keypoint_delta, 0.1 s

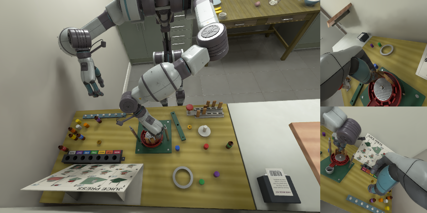R -395 552 513, 0 100 -1, -2 -1 -100, 41, tips 21 27 153, 34 89 154, 9 88 155. L -118 741 312, -1 100 -1, -88 0 47, 0, tips 21 -47 153, 24 -69 155, 9 -56 79. Base. Camera 899, -10 82 56, 99 13 0

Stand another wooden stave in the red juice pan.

R500500500500499495501499504t500500500i500500500m500500500 L500496500496501501504501497t502488496i502513496m500500500 B500500500
